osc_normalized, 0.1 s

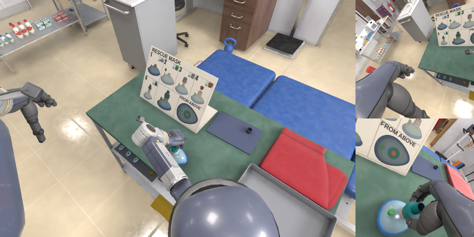R 509 -184 97, 2 0 -100, 41 -91 1, 29, tips 13 23 124, 24 66 124, 6 68 125, -10 43 56, -22 42 51. L 430 145 470, 0 0 -100, -100 0 0, 96, tips 15 12 123, 21 -106 124, 4 -106 125, -13 -107 122, -28 -104 102. Base. Camera 42 -163 888, 61 -6 -79, -16 -99 -5

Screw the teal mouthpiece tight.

[-0.005, 0.002, -0.001, 0.005, 0.009, -0.340, 0.70, 0.000, 0.000, 0.000, 0.000, 0.000, 0.000, 0.000, 0.000, 0.000, 0.000, 0.000, 0.000, 0.000, 0.000, 0.000, 0.002, 0.001, -0.001, 0.000, 0.000, 0.000, -1.00, 0.000, 0.000, 0.000, 0.000, 0.000, 0.000, 0.000, 0.000, 0.000, 0.000, 0.000, 0.000, 0.000, 0.000, 0.000, 0.000, 0.000, 0.000]
